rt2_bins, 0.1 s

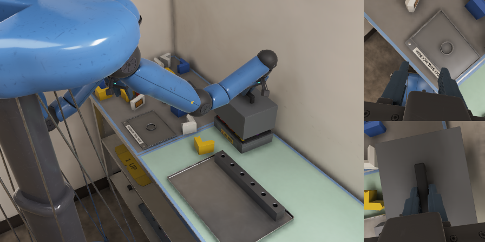R 623 -459 229, 31 35 -88, 75 -66 1, 16. L 458 26 212, 34 0 -94, 0 -100 0, 50. Base. Camera -679 -702 1104, 73 30 -62, 36 -93 -3

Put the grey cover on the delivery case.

0 128 128 125 128 128 128 232 128 128 128 128 128 128 121 128 128 128
